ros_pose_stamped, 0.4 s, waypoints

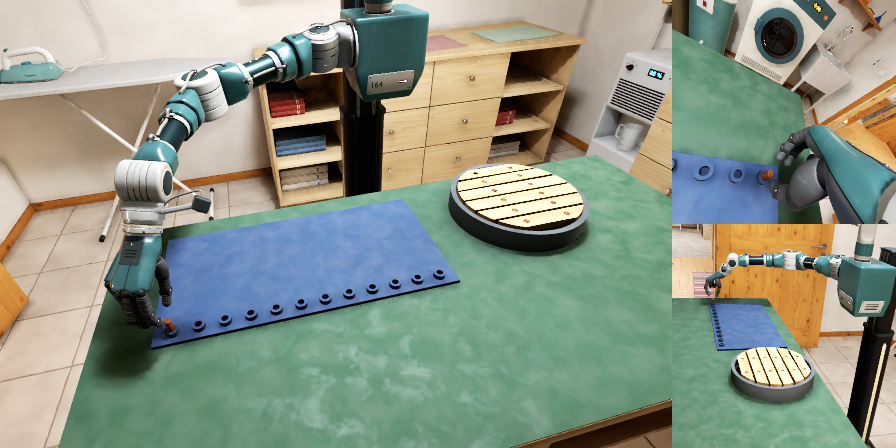R 621 -590 73, 0 1 -100, 92 -39 0, 27, tips 15 25 124, 24 68 125, 6 68 125, -10 40 66, -21 39 59. Base. Camera 1127 -379 586, -78 17 -61, 24 97 -4
pose: {position: {x: 0.6209, y: -0.5899, z: 0.0728}, orientation: {x: -0.833, y: -0.554, z: -0.003, w: 0.002}}
gripper: {position: 0.0274}
thumb: {thumb_x: 0.0149, thumb_y: 0.0254, thumb_z: 0.1243}
index: {index_x: 0.0240, index_y: 0.0679, index_z: 0.1251}
middle: {middle_x: 0.0065, middle_y: 0.0676, middle_z: 0.1253}
ring: {ring_x: -0.0101, ring_y: 0.0399, ring_z: 0.0659}
little: {little_x: -0.0212, little_y: 0.0392, little_z: 0.0591}
base: {forward: 0.0000, left: 0.0000, turn_left: 0.000}

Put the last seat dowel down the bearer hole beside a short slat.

pose: {position: {x: 0.6217, y: -0.5886, z: 0.0602}, orientation: {x: -0.832, y: -0.554, z: -0.003, w: -0.001}}
gripper: {position: 0.0276}
thumb: {thumb_x: 0.0149, thumb_y: 0.0269, thumb_z: 0.1243}
index: {index_x: 0.0240, index_y: 0.0670, index_z: 0.1250}
middle: {middle_x: 0.0065, middle_y: 0.0661, middle_z: 0.1253}
ring: {ring_x: -0.0102, ring_y: 0.0400, ring_z: 0.0654}
little: {little_x: -0.0208, little_y: 0.0391, little_z: 0.0592}
